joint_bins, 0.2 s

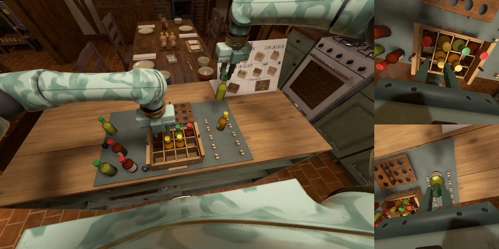R joints 114 36 -115 81 138 -97 70, 536 -241 265, 1 0 -100, 0 -100 0, 20. L joints 91 22 -95 112 118 -103 123, 364 42 174, -1 0 -100, 0 -100 0, 34. Torso joints 425. Base. Camera 111 -13 571, 57 -9 -82, -16 -99 0

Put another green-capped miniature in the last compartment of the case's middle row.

141 129 127 160 131 131 156 0 128 150 130 128 129 126 106 79 128 128 128 128
